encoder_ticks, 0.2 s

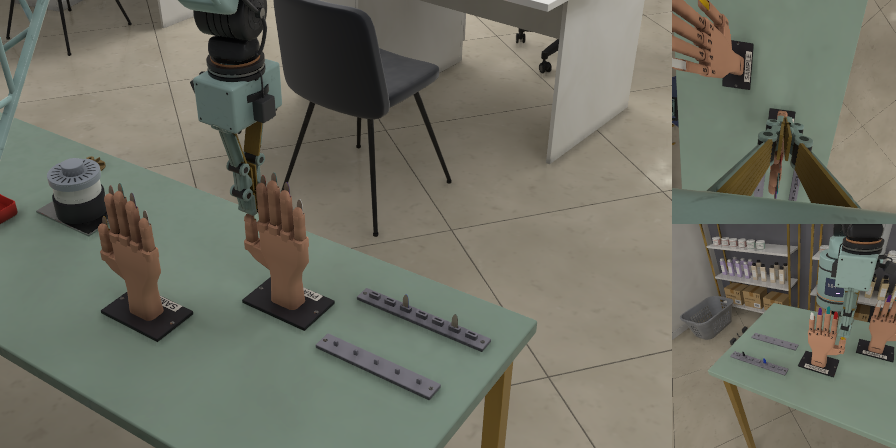R joints -12 38 98 0 44 -78, 805 171 1030, 0 0 -100, 100 0 0, 1. Torso joints 166. Camera -165 -738 1869, 66 50 -56, 58 -81 -3
1907,2482,3165,2050,2547,1165,1,166

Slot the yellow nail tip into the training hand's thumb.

1907,2482,3164,2050,2547,1165,0,166
